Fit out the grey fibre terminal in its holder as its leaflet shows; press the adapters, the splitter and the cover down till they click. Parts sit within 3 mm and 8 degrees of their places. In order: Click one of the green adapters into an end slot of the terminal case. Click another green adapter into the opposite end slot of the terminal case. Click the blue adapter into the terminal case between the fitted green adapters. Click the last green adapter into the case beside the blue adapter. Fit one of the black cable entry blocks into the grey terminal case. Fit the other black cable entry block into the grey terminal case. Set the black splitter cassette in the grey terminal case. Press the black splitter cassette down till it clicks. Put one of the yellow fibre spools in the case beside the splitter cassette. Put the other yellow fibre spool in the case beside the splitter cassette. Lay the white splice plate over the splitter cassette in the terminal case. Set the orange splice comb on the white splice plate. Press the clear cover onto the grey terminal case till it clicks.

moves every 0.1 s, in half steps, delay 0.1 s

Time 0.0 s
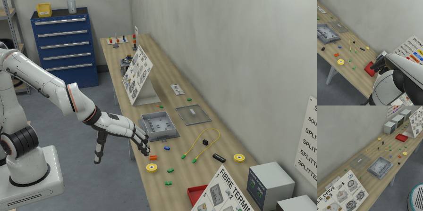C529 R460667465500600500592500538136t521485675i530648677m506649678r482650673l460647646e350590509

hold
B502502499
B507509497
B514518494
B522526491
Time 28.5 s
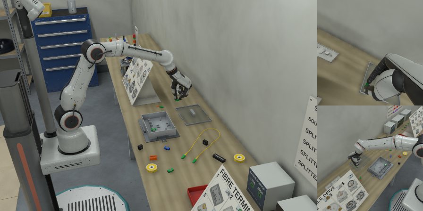C529 R522716662479597509597519514000t521554677i522584678m509563595r486559584l469558576e417617600

R424498420501500506500
R424498420
R426500420500498504500
R426500420502498504500
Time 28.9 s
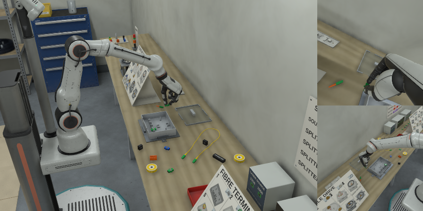C529 R506716646478597511597521514000t521554677i522584678m509563595r486559584l469558576e401610589

R426502420
R428504424500498504500
R433508431499498506500
R449514446
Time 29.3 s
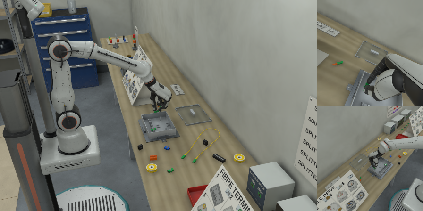C529 R490716629477597513597521515000t521554677i522584678m509563595r486559584l469558576e383607581

R473522471500500504500
R491520489
R498510496
hold
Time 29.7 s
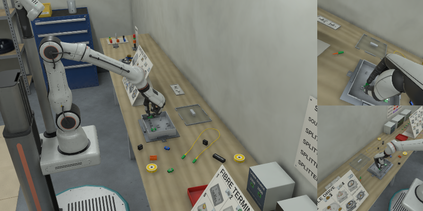C529 R483720621475596513596523515000t521554677i522584678m509563595r486559584l469558576e378607579

hold
hold
hold
R500500500
hold
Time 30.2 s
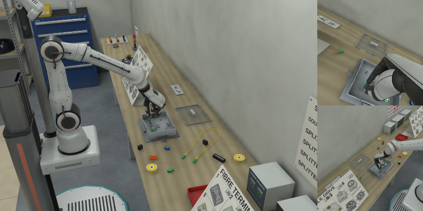C529 R483720621475596513596523515000t521554677i522584678m509563595r486559584l469558576e378607580

R500500500
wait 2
R496508500
R492516499
R494516499
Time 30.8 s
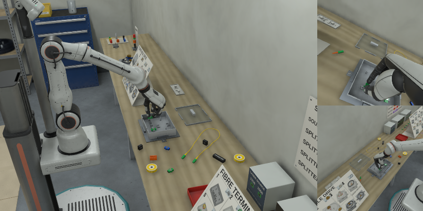C529 R483721621475596512596523515000t521554677i522584678m509563595r486559584l469558576e378607580

R498512500
R500512498
R500512498
R500516500500500504500
